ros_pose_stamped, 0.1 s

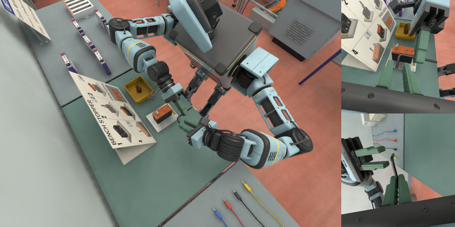R 434 168 188, 10 89 -45, 15 -46 -88, 4. L 479 209 206, 8 -84 -53, -98 3 -19, 20. Base. Camera 671 345 810, -28 -31 -91, -73 68 -1
right_pose: {position: {x: 0.4341, y: 0.1683, z: 0.1881}, orientation: {x: -0.851, y: -0.038, z: -0.081, w: 0.518}}
right_gripper: {position: 0.0039}
left_pose: {position: {x: 0.4791, y: 0.2094, z: 0.2056}, orientation: {x: 0.577, y: -0.657, z: 0.392, w: 0.286}}
left_gripper: {position: 0.0204}
base: {forward: 0.0000, left: 0.0000, turn_left: 0.000}

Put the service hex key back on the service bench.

right_pose: {position: {x: 0.4341, y: 0.1682, z: 0.1882}, orientation: {x: -0.851, y: -0.038, z: -0.082, w: 0.518}}
right_gripper: {position: 0.0000}
left_pose: {position: {x: 0.4803, y: 0.1970, z: 0.1976}, orientation: {x: 0.577, y: -0.657, z: 0.392, w: 0.286}}
base: {forward: 0.0002, left: 0.0003, turn_left: 0.000}
